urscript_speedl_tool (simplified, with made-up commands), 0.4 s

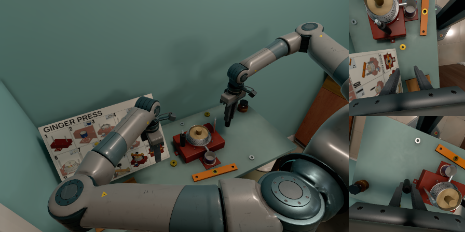R 248 715 744, -1 100 1, -80 0 -60, 26. L -110 695 512, 0 100 0, 42 0 -91, 50. Base. Camera 841, -3 68 73, 100 4 0

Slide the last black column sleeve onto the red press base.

right: speedl(in_tool([-0.024, 0.061, -0.209, 0.00, 0.00, 0.00]), a=5)
right: rq_move(212)
left: speedl(in_tool([0.001, 0.000, 0.000, 0.00, 0.00, 0.00]), a=5)
left: rq_move(156)
set_base([0.000, 0.000, 0.000])
